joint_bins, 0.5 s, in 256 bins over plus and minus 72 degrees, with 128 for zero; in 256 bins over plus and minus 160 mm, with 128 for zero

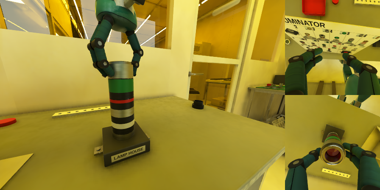R joints 121 57 -81 107 112 -88 -35, 425 -86 205, 0 -1 -100, -36 93 -1, 52, tips 0 -35 145, 12 33 146, -12 35 147. L joints 129 106 -78 125 -66 98 -41, 358 330 306, 24 0 -97, 0 -100 0, 51, tips 0 35 145, 12 -33 146, -12 -34 146. Torso joints 451. Base. Camera 190 -37 196, 89 -39 -22, -40 -91 0

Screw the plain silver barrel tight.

137 128 115 128 133 136 231 74 128 128 128 128 128 128 128 128 128 128 128 128 128 128 128 128 106 128 128 128 128 128 128 128 128 128 129 128 128 128
